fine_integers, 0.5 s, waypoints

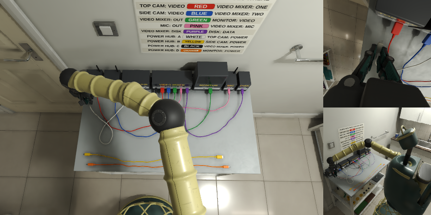R 802 249 70, 0 -1 -100, -6 -100 1, 13. Base. Camera 371 -114 1119, 33 -1 -94, -4 -100 0
80220,24873,7025,31298,-980,-51,1293,0,0,0

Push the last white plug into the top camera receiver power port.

82459,24838,4587,31353,-824,61,8,1,1,3
